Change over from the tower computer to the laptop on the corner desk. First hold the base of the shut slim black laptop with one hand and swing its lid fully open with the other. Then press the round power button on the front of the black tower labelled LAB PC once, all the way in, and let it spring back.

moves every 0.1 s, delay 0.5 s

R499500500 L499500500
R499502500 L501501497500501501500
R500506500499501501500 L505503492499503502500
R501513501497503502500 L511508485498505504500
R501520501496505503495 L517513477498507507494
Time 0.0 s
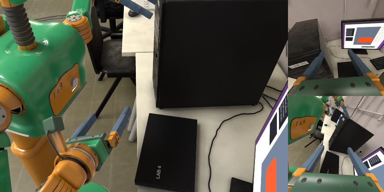C545 R477613346524527593591460488080e426634288 L503592430588545484481501402080e442601474

R502526501496506504500 L521519470498508509500
R503530501495506504489 L523526465497508510491
R503530501494506504500 L522531464497507511500
R503530501494506505493 L520535465498506510491
R503531501494507505500 L517538466499505509500
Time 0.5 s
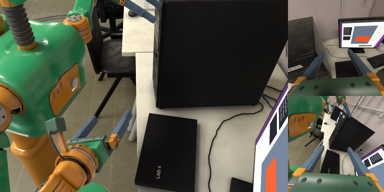C545 R477619347527531591591462485079e423635289 L508595424583550477475497403074e448599474

R502531502494507505493 L513540468499504507492
R501532502494506505500 L510543468500502506500
R501531501494506505493 L507544470501501504491
R502531500494507505500 L506545471501501502500
R502531500494507504493 L503545472502500500491
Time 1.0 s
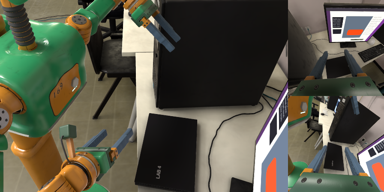C545 R480635347535542584592468477061e416638290 L521613405568565465464488407056e471602468

R502531501494507504500 L500546472502499498500
R502530501494507505493 L499546473501499495491
R502530501494506505500 L497545476500498492500
R501531501494506505493 L495545478498496489491
R501531501494507505500 L493544481497496487500
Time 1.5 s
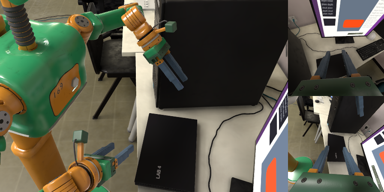C545 R482653348541553574591473468040e411641293 L526638388563570465463487408030e485615456

R501531501494507505493 L490544484497496485495
R501530501494507504500 L486543488497496485500
R502530501494507504497 L481543490497498486495
R502531501494507505500e502512516 L475543491497500487500
R501530501494506505500 L470541492496502489500
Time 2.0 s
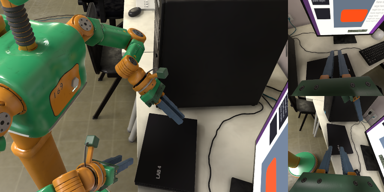C545 R484670349544564562589478460026e410645297 L525664376575559469467492406012e484635444

R501530501494507505500 L465539493497503491500
R501530501494507505500 L462537493497503493500
R501529501494506505500 L461534494498503495500
R501529501494506504500 L459532495498503496500
R500526501495506504500 L461526498
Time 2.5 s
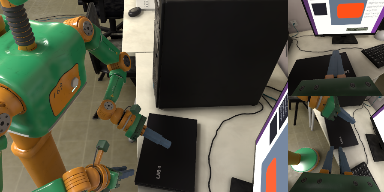C545 R485687349546574550585480451016e410650304 L514687370588535469468495405000e469651436

R500523501495506504500 L464522500500501499500
R500518501496504503500 L472517501
R500512501497502501500 L481511502
R500506501499502501500 L489506502
R500502500500501500500 L496503501
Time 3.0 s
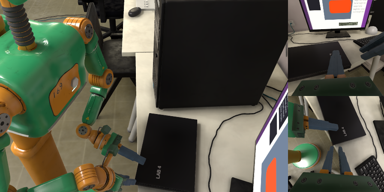C545 R487703350544582536580482443016e412655312 L492705366590524463463494407000e453658426

R500500500
hold
hold
R500502501 L500501500
R501505503 L501503501
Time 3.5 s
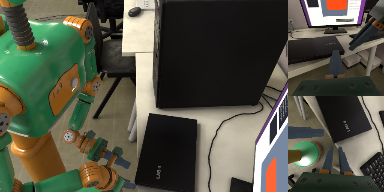C545 R487709350544585531578482440016e413656315 L483710367590524462462495407000e446659421

R503509505 L501505501
R504512506 L502508501
R504511506 L503510500
R502508505 L504510500
R501504505 L503511500
R501502504 L503510501
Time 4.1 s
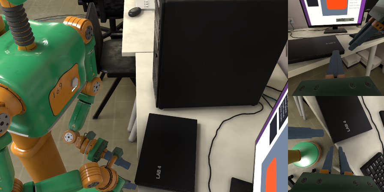C545 R488710351544584531578482440016e413657316 L483711367589524462462495407000e445659420

R500501503 L503508501
R500501503 L504506500
R500502503 L503504499
R500504503 L503503500
R500505504 L504502500
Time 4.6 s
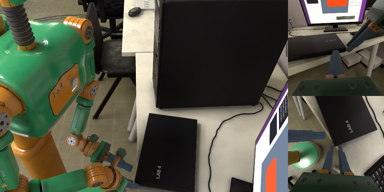C545 R490715353544584531578482440016e415657319 L485716367589524462462495408000e443659413

R500505504500500501500 L504502500
R500505503 L505501501
R500507503 L505501501
R500508503 L505501500
R500509503 L505501500
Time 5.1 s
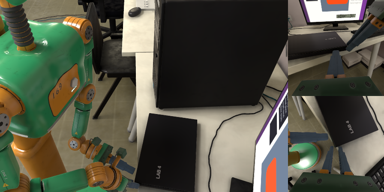C545 R490716354544584531578481440016e416658320 L487719367589524462462495407000e442658409

L506501500
hold
hold
hold
L506500500
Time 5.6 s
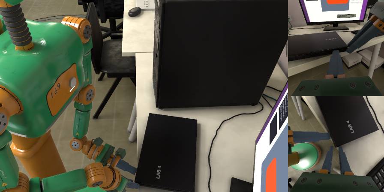C545 R490716354545584531577480439018e416658320 L489719366590524463463495407000e443658409

L506499500
L506497500
L506495500
R500509503 L506494500
L506493500
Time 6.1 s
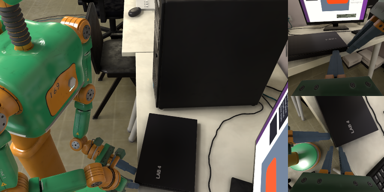C545 R490716354546583531577480439018e416658320 L489719366589524462462495407000e444658409

L506493500
L506493500
L506493500
L506493500
L506493500
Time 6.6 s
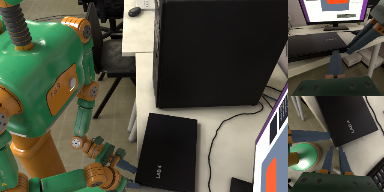C545 R490716354546583531577480439018e416658320 L489717366589525462462495407000e446659414

L506494500
L506494500
L506493500
L506493500
L506494500
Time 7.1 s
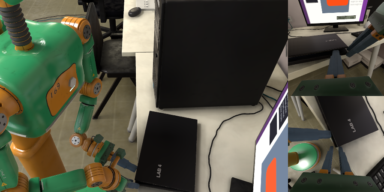C545 R490716354546583531577480439018e416658320 L489714366589525462462495408000e448659418

L506494500
L506494500e506500502
L506494500e507500502
L506494500e505499502
L506493500
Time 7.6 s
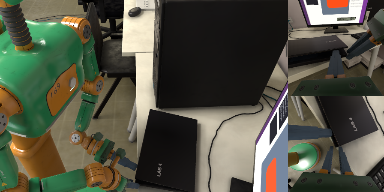C545 R490716354546583531577480439018e416658320 L489711366589525462462495408000e450659421

L506494500
L506494500
L506495500
L505497500
L505498500
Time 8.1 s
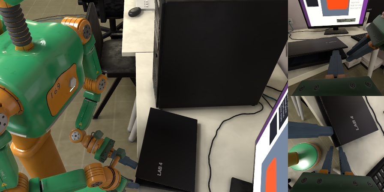C545 R490716354546583531577480439018e415658320 L490708366589525462462495407000e452659423

hold
hold
R500505503500500501500 L503500500
R500500502501500500500 L501502501
R500495502503500497500 L499503501
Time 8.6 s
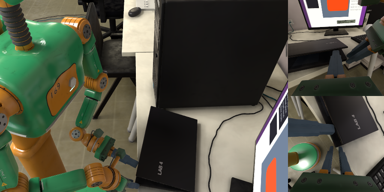C545 R490716354546583531577480439018e415658320 L490706366589525462462495407000e453659424

R501490501504500494493 L498503502
R503490500505500491500 L498501501499502501500
R504493501506501488485 L499500500499504501500
R506496502506501487500 L501500500498507502500
R508497503506501488500 L503501500497510502500
R509499504504501493500 L504501499497512502500
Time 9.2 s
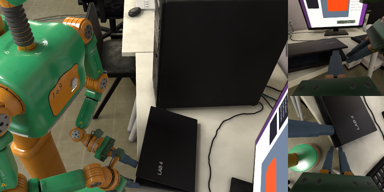C545 R490715355549580533576479438016e412657318 L490707366589524462462495407000e452659423

R510500506 L504500499497512503500
R508501507 L504500500497512503500
R505503505 L503500500497511502500
R502505502 L502500500498508501500
R500506500 L502500500498505501500
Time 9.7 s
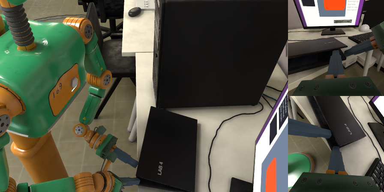C545 R493711355565565540570471435000e409656316 L491707366583525450451491413000e457657430

R499507500
R499511500
R499513500
R499514500
R499515500 L502500500500500500500
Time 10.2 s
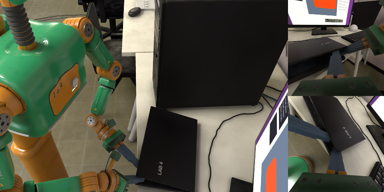C545 R497713358565564540569471434000e412657318 L492707366570526434436484425000e464653436

hold
hold
L503497500
L505494500501499500500
L508488499501499501500
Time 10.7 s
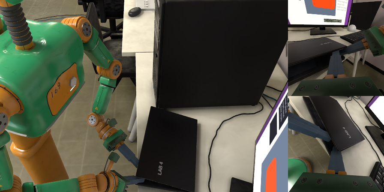C545 R496712358567562541568470434000e412657318 L492707366570526433435484426000e464653436

L511482499501499501500
L516478498502499501500
L520476497502498502500
L523475496502498502500
L523474496503498501500
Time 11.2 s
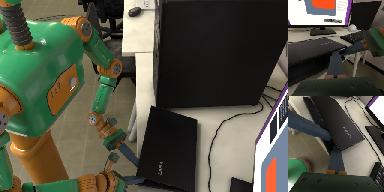C545 R496712358567561542568470434000e412657317 L492705366570527434436484425000e466652438

L523473496503498501500
L525475496503498501500
L527476495503498501500e517488499
L528478495502497501500
L530480495502497501500
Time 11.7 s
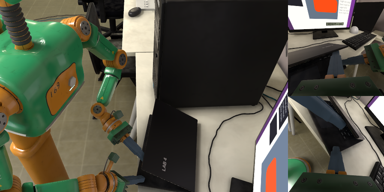C545 R496712358567561541568470434000e412657317 L500693365570533437438486423000e472646444

L531482495503498501500
L532485495503498501500
L533487495503498501500
L534489495503498501500
L534491495503498500500
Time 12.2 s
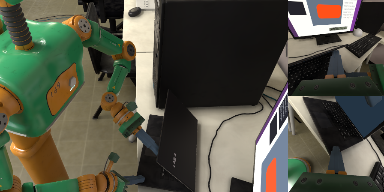C545 R496712358567561541568470434000e412657317 L512680362571540442442488420000e480640443

L534494495503497500500
L535497494502497501500
L536499494502498501500
L535502494503498501500
L534505494503497501500
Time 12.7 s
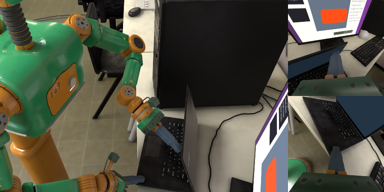C545 R496712358567561541568470434000e412657317 L528672359571546447445491417000e488633439

L534507494503497501500
L533509494503498501500
L532511495503498501500
L528512495503498501500
L525513495503498500500
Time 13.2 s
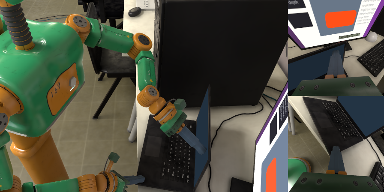C545 R496712358567561541568470434000e412657317 L545671356572552453448494415000e494628431

L521512496502498500500
L517510497502498501500
L512508498
L509506498
hold
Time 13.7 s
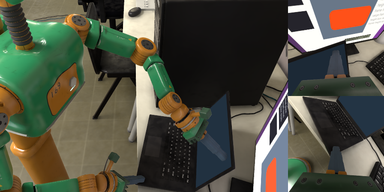C545 R496712358567561541568470434000e412657317 L560676354571556458451498413000e496627420

hold
L504504503502502499500
R499514500 L499503509503504498500
R499512500 L491501519506505496500
R498508500 L481497527508508494500
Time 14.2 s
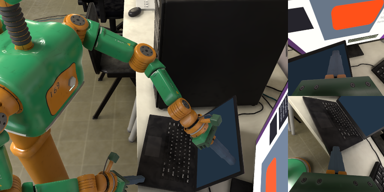C545 R496712358568561541568469434000e413657318 L565679353572558461453499412000e495627414

R496503501 L474494531509510493500
R494497501498500502520 L471493534510510493500
R489491499 L469491535511510492500
R485486496499500500539 L468491535511510491500
R480484493 L467492536511511491500
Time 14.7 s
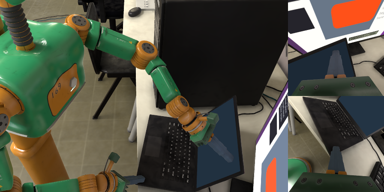C545 R497712358567562541569471434000e411657318 L562678358572557460447508415000e496626426

R477484491500500500521 L469492535511510491500
R476486490 L471492535511509491500
R476487490500500500521 L470492536511510491500
R481490492 L470492536512509492500
R487494495 L471492536512508491500
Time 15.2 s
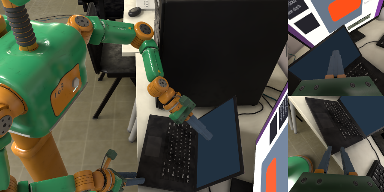C545 R492708357565564540569471434040e404656316 L546674377573554457435532431000e488621450

R493497498 L471492536512509491500
L471491537512509491500
L471490538512508492500
L472490538513507492500e453472510
R499501499 L473489538513507492500e449474504
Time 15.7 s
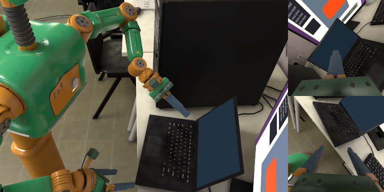C545 R480701352565564540569471434080e393650311 L531669396573551455432555452000e472612467

L474488538513507492500
L475489540514505494500e450476491
L476490542515504495500e473466486
L477490542516504497500
L480489538515504499500
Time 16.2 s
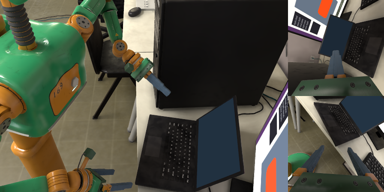C545 R479700352565564540569471434080e393649311 L516664417574550455437575478000e448597474

L486489535514502499500
L489490530512501500500
L492493521509501501500
L495496513506500501500
R500500499 L498498506
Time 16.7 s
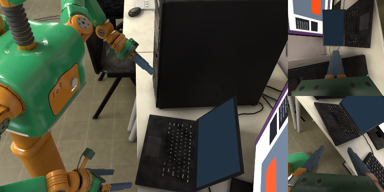C545 R479700352565564540569471434080e393650311 L502658440575555463443582506000e434578466

hold
hold
hold
hold
hold
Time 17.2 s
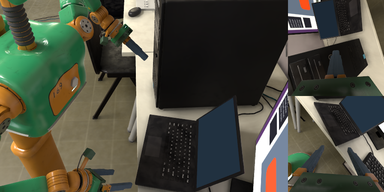C545 R479700352565564540569471434080e393650311 L498654453573562472442579521000e435571461

R500501499 L500500498
hold
hold
R499500499
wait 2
R500501499 L503501500
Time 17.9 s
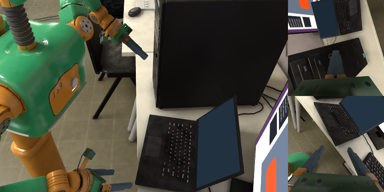C545 R479700352565564540569471434080e393650311 L498654453574562472442579521000e434571461

L507502501
L510503502
L512503503
L511503502
L509501500
L508500500
L506500500
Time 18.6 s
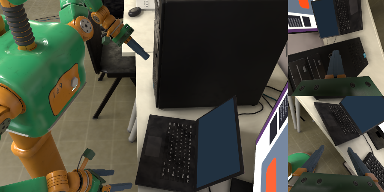C545 R479701352565564540569471434080e393650311 L501655454573562472442579521000e436572463

L505500500
L506500500
L507500500
hold
hold
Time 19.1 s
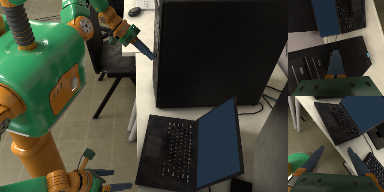C545 R479701352565564540569471434080e393650311 L505656455573562472442579521000e439574464

L506500500
hold
hold
L502500500
L497500499
L490500499
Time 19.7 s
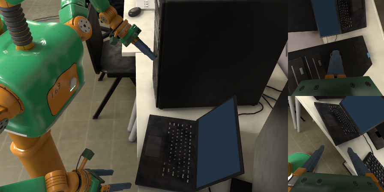C545 R478700352565564540569471434080e393650311 L506656455573562472442578521000e439575465

L483500498
L476500498
L473499497500500500540
L476499497e499493495
L483500498500501500540e507494497
L488501498500501500540e508496499
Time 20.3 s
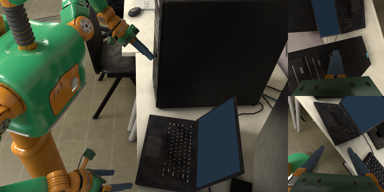C545 R479701352565564540569471434080e393650311 L502656455574562472442579521000e437573463

L493501499500500500532e505497499
L496500499e503498499
hold
hold
hold
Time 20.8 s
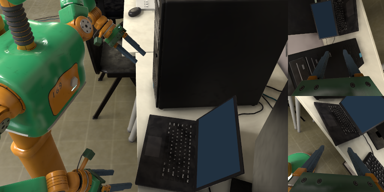C545 R479701352565564540569471434080e393649311 L491656454574561472443579521068e436570461

hold
hold
hold
hold
hold
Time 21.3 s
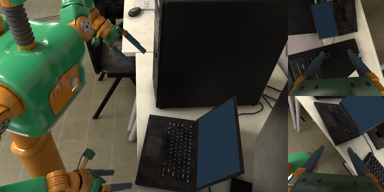C545 R479701352565564540569471434080e393650311 L490656454574561472443579521080e437570461

hold
hold
hold
hold
hold
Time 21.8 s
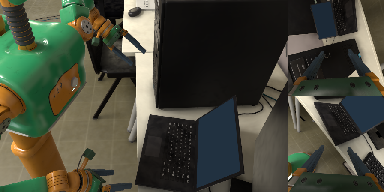C545 R479701352565564540569471434080e393650311 L490656454574561472442579521080e437570461

done
